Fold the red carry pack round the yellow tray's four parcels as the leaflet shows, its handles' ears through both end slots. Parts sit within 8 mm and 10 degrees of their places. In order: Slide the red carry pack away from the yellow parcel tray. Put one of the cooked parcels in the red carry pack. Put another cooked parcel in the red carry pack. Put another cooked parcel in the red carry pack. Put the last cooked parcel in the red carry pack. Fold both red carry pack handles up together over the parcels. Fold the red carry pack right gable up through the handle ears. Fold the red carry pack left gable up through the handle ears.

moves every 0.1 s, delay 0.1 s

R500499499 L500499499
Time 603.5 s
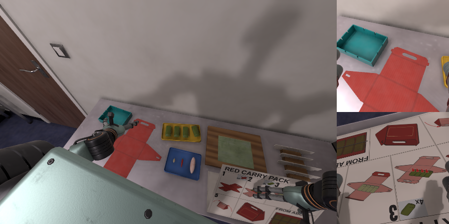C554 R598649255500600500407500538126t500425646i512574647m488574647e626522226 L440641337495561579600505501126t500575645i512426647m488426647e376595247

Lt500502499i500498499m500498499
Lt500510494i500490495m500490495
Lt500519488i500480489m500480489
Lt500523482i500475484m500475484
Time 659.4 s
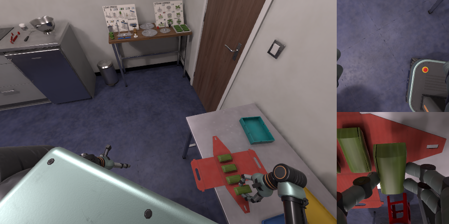C554 R589689270471596494518499402029t500476645i512522647m488521647e577630200 L427683302508593537595503470126t500575646i512426647m488426646e370581245

R501510499
R501516500
R501520500
R501519500501500500500
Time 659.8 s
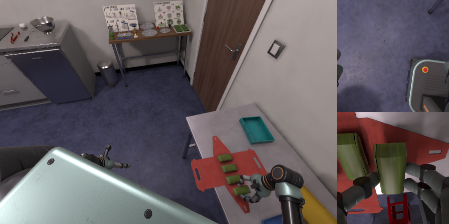C554 R590695270471596494518499402029t500476645i512522647m488521647e576630201 L427683302508593537595503470126t500575646i512426647m488426646e370581245

R501514499
R501510499
R500506500t500506499i500495499m500496499
Rt500502500i500498500m500498500
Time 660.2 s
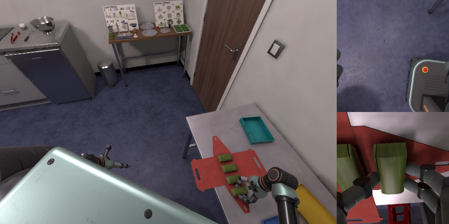C554 R590701270471596495518500402029t500476645i512522647m488521647e575630202 L427683302508593537595503470126t500575646i512426647m488426646e370581245

Rt500499500i500501500m500501500
Rt500498500i500502500m500502500
Rt500497500i500503500m500504500
Rt500496500i500504500m500505500
Rt500494500i500506500m500508500
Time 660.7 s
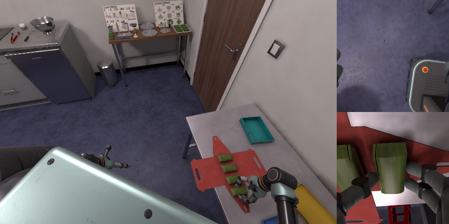C554 R590701270471596495518500402033t500473646i512525647m488523647e574630202 L427683302508593537595503470126t500575646i512426647m488426646e370581245

Rt500496500
Rt500498500
hold
hold
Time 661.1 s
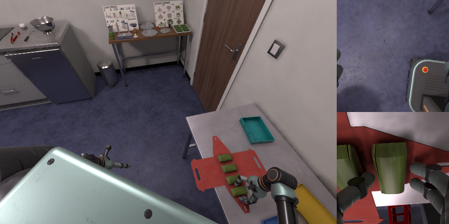C554 R590701270471596495518500402045t500468646i512530647m488531647e574630202 L427683302508593537595503470126t500575646i512426647m488426646e370581245

R501499498503500498500
R501498498507501496500
R500497497511502493500
R500496496514502491500
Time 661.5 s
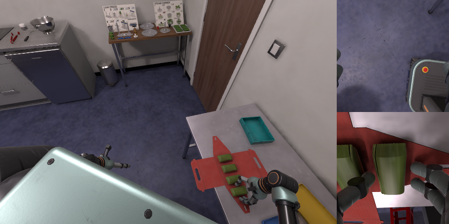C554 R590701270475597501518506402045t500468646i512530647m488531647e574630199 L427683302508593537595503470126t500575646i512426647m488426646e370581244

R500496496515502491500
R500496497515502491500
R499496500514502492500
R499497503512501493500
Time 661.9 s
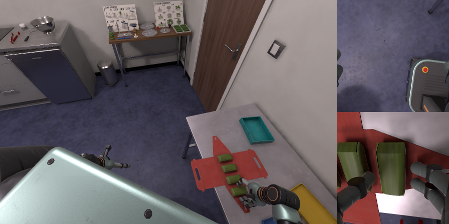C554 R590699270489597523517524404045t500468646i512530647m488531647e571628185 L427683303508593537595503470126t500575646i512426647m488426646e370581245

R498498510508501496500
R497499515
R497500519501500500500
R497500520
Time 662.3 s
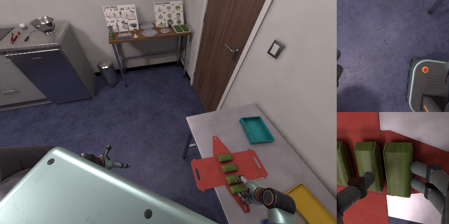C554 R589699275494595532517533407045t500468646i512531647m488531647e567628182 L427683303508593537595503470126t500575646i512426647m488426646e370581245

R497500519
R497499517
R497499515
R497499513
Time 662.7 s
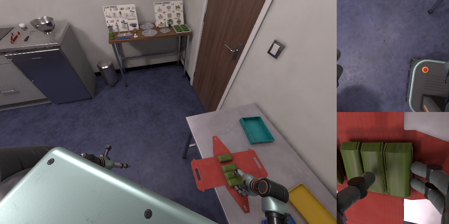C554 R588699282494595532517533407045t500468646i512531647m488531647e563631190 L427683302508593537595503470126t500575646i512426647m488426646e370581245

R498499509
R499500506
R500500503
R500499500
